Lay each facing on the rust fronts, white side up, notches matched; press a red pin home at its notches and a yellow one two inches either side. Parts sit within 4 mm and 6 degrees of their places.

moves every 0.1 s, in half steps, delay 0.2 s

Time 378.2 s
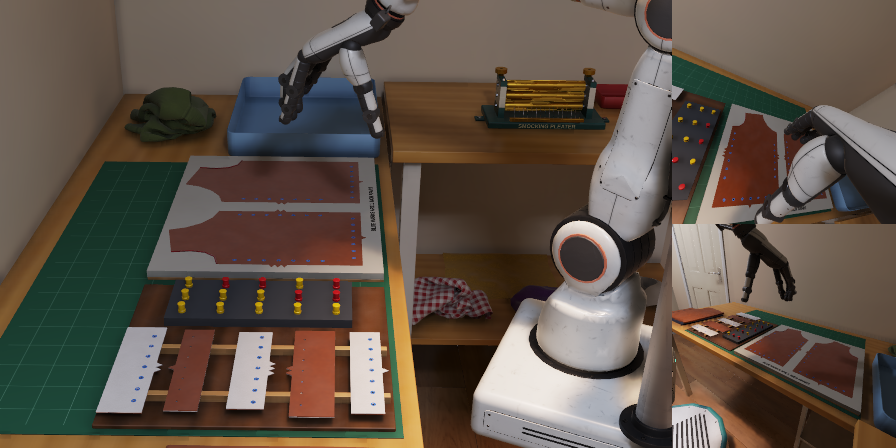C527 R501635604501600500409501542136t521485675i530648677m506649678r482650673l460647646e610566527

hold
Ri499500500m500498500
Ri497500500m500473498r500485502l500497502
Ri494500500m501437479r501441491l502469509
Ri493500499m502423446r502416458l509424494
Rm503445439r503429424l511414454
Rm502477457r501468434l507445436
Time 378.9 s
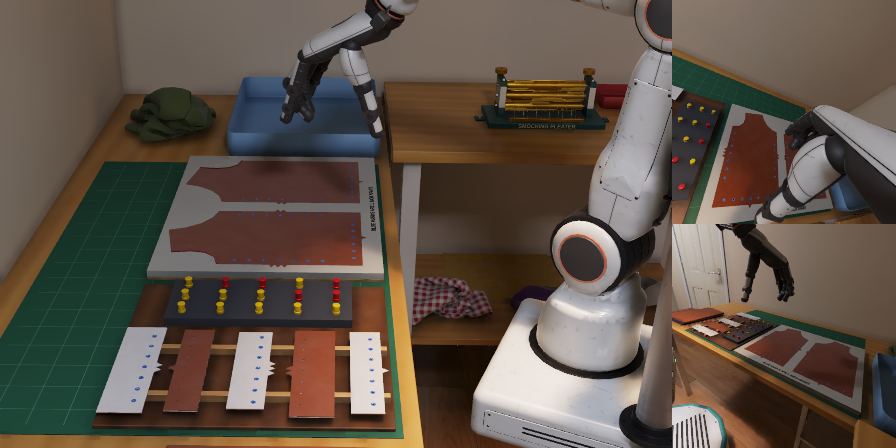C527 R501635605501600500409501542110t521484675i524647677m507585654r483589661l464609655e610566527

Rr501494465l501486451
R500500500m500498491l499502478
Rm500500493r501500497l500502493
Rl501500497 B499496505
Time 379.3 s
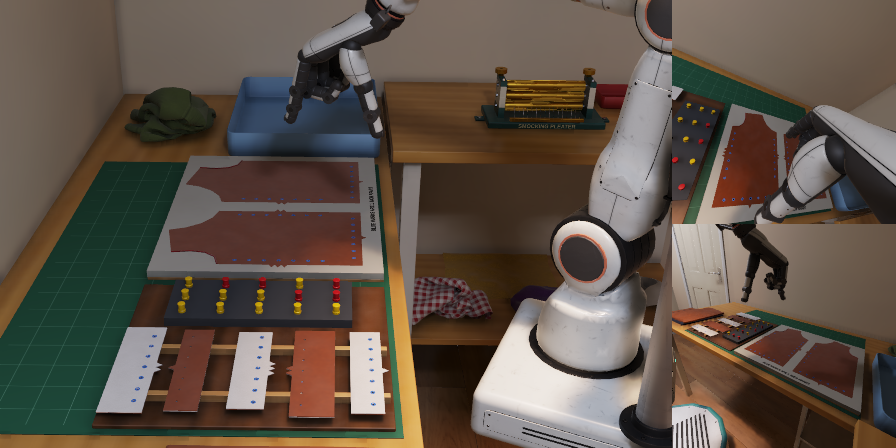C527 R501635605501600500409501542097t521484675i522643678m509562611r485556595l469555589e610566527

Rl501500498 B496487516
Rl501500498 B493475532
B490463547
B488455557
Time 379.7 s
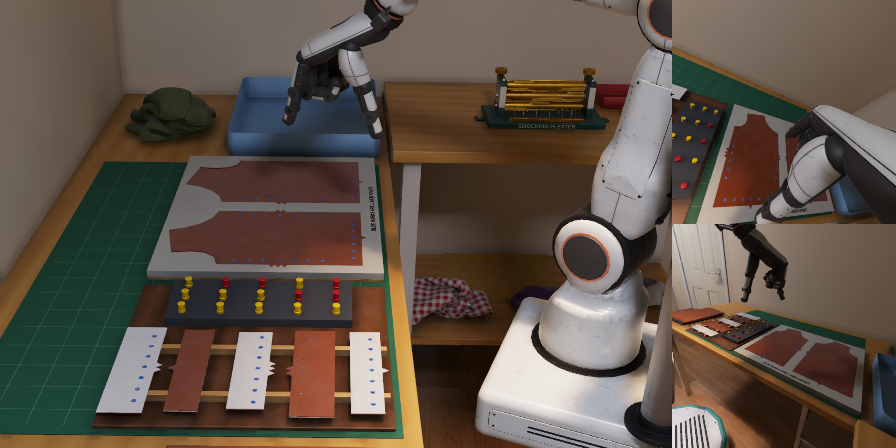C527 R500635603501600500407501537097t521484675i522643678m509562605r486557593l469556586e613566531

B486449565
B486446569
B486447569
B487451562
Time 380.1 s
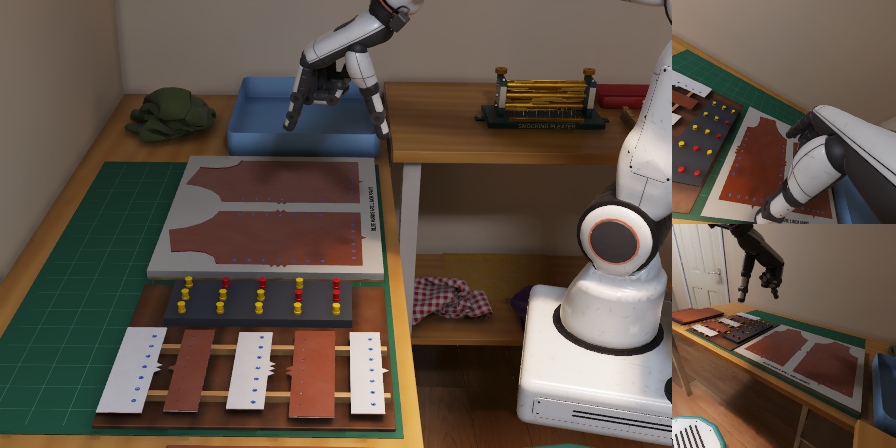C527 R503635598501600500402501519097t521484675i522643678m509562605r486557593l470556585e627566549

B489458554
B491467543
B494479529
B497490513
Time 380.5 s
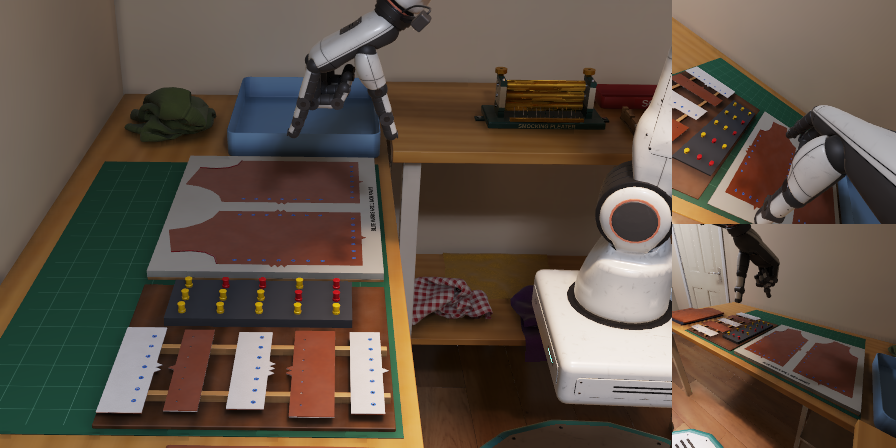C527 R505635595501600500400501502097t521484675i522643678m509562605r486557593l470556585e635566567

hold
hold
hold
hold
